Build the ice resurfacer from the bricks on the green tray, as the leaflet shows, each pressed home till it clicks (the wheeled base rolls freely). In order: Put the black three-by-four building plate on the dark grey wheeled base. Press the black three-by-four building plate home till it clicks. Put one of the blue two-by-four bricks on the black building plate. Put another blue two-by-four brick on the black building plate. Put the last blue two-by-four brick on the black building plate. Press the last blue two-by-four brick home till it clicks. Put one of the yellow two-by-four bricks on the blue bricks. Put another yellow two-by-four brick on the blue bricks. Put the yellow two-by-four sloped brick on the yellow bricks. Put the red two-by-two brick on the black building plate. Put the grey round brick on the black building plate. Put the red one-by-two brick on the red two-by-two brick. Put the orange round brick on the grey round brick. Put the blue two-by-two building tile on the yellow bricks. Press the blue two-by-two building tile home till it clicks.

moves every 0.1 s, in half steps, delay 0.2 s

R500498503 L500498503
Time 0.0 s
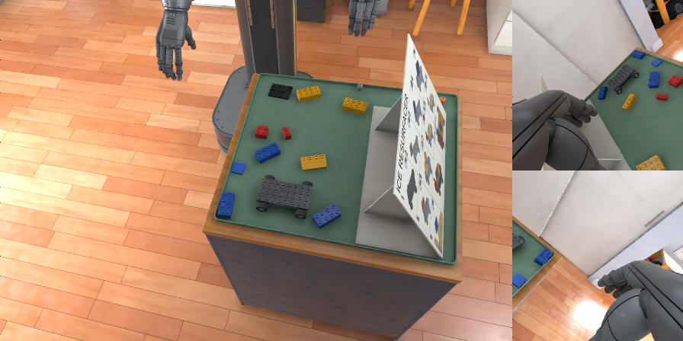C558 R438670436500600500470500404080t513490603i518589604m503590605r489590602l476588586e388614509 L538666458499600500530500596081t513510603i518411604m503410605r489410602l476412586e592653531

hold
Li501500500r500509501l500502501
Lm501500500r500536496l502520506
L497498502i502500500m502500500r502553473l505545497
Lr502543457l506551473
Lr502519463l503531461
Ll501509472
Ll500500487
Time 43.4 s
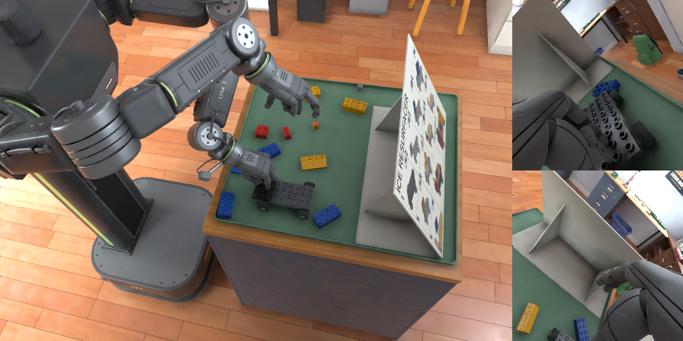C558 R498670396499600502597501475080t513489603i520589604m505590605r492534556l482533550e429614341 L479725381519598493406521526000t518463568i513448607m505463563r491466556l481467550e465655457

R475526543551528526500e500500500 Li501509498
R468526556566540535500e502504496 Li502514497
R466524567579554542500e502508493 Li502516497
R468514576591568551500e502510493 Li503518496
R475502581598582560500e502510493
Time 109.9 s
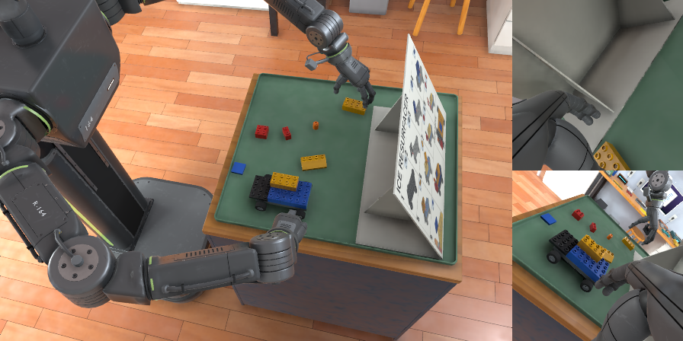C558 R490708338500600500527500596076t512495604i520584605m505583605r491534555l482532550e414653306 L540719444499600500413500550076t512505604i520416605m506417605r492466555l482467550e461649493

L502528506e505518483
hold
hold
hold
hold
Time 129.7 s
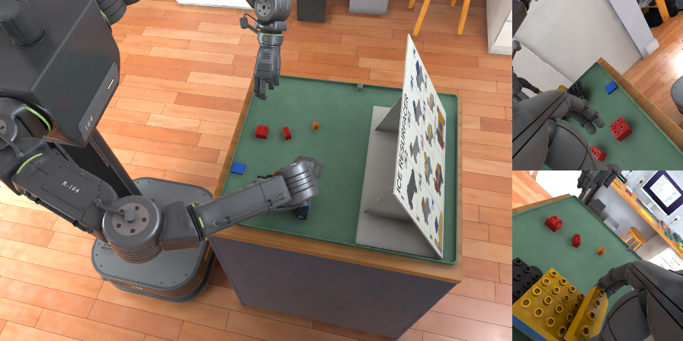C558 R501712375500600500527500596058t513505604i520576605m505576605r492536547l481535543e429658325 L481708446500600499523501597044t513489604i520433605m505432605r492466555l482467550e442644522

R507532499
R502522499
R499512498
hold
hold
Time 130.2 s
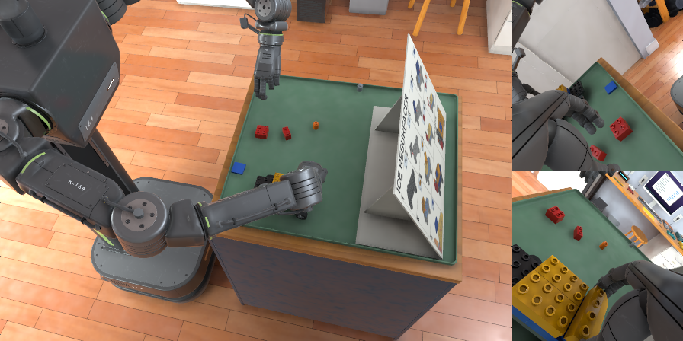C558 R504718374500600500526500596058t513505604i520576605m505576605r492536547l481535543e430661329 L481708446500600499523501597044t513489604i520433605m505432605r492466555l482467550e442644522

hold
Rt500520498i500491500
R494498499
R492500499
R489500499
R490502497
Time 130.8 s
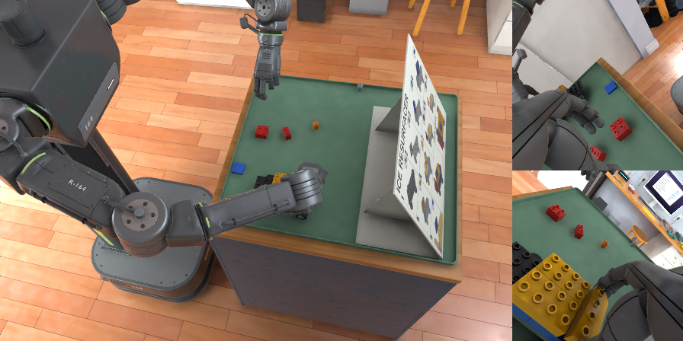C558 R504718374500600500526500596058t512505604i520576605m505576605r492536547l481535543e430661329 L481708446500600499523501597044t513489604i520433605m505432605r492466555l482467550e442644522

R493502498
R496504498
R497504500
R498504504
R499502506
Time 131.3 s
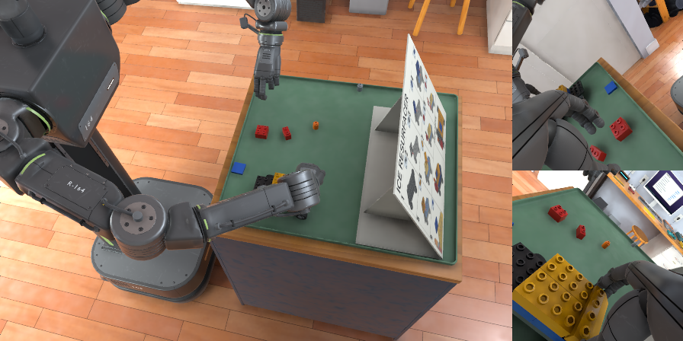C558 R503719374500600500526500596058t512505604i520576605m505576605r492536547l481535543e430662328 L481708446500600499523501597044t513489604i520433605m505432605r492466555l482467550e443644522

R498502504
R497502500
hold
L497498500
hold
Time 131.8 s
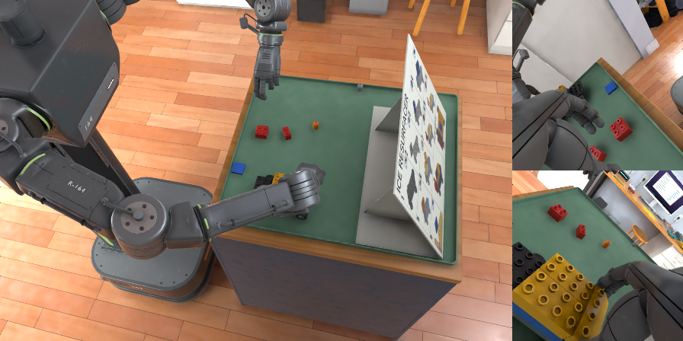C558 R503720374500600500527500596058t512505604i520576605m505576605r492536547l481535543e430662328 L481708446500600499523501597044t513489604i520433605m505432605r492466555l482467550e443644522

hold
R497502500t502531495i499486500m499485498
R497506500t503540491i499481499m499480497
R497510500t503541490i499480499
R497514500t503542489i499479498m500479496
R497518500
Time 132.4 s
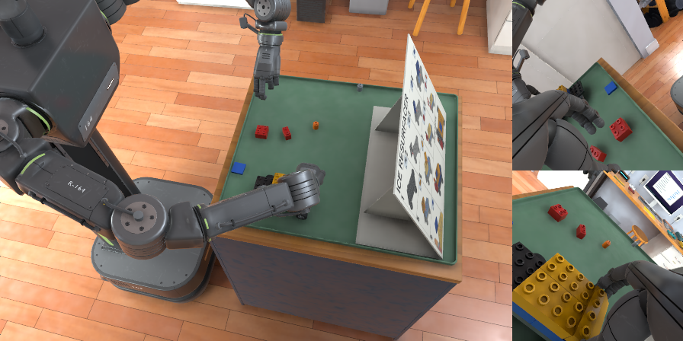C558 R503720374501600500527500596057t512505604i520575605m505575605r492536547l481535543e430662328 L481708446500600499523501597044t513489604i520433605m505432605r492466555l482467550e442644522

R497522500
R497526500
R497528500
R499526498
hold
